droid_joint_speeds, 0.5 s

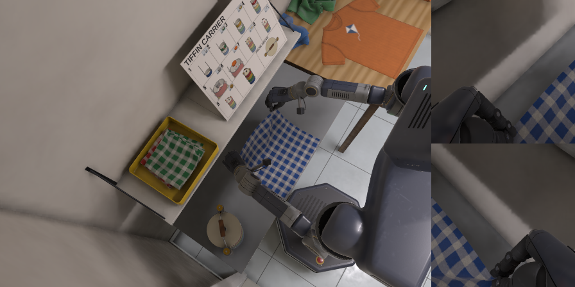R joints -98 -32 79 83 51 -32 -20, 501 -208 150, 16 16 -98, 91 36 20, 0, tips 15 39 125, 24 47 125, 8 50 127, -10 43 56, -22 41 51. L joints -16 2 9 84 24 -42 -23, 501 79 149, 14 -20 -97, -92 34 -20, 0, tips 14 -42 126, 24 -45 124, 7 -49 126, -10 -43 56, -22 -42 51. Torso joints 806. Base. Camera 206 372 1484, 29 -21 -93, -82 -56 -13

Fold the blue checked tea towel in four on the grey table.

[-0.10, -0.02, 0.07, -0.07, 0.05, 0.03, -0.02, 1.00, 0.000, 0.000, 0.000, 0.000, 0.000, 0.000, 0.000, 0.000, 0.000, 0.000, 0.000, 0.000, 0.000, 0.000, 0.000, 0.01, 0.05, 0.00, -0.06, 0.02, 0.01, -0.03, 1.00, 0.000, 0.000, 0.000, 0.000, 0.000, 0.000, 0.000, 0.000, 0.000, 0.000, 0.000, 0.000, 0.000, 0.000, 0.000, 0.000, 0.000, 0.000, 0.000]
